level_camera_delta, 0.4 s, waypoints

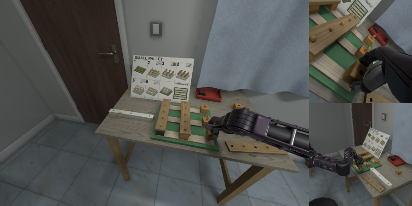R 255 424 328, -1 100 0, 20 0 98, 35, tips 13 15 104, 20 62 105, 5 62 105, -8 34 48, -18 34 44. Base. Camera 489, 0 61 79, 100 0 0

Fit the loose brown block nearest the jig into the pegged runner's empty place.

R500511500500500500486t502520495i499489498m500489497r500500501l500500500 B500500500
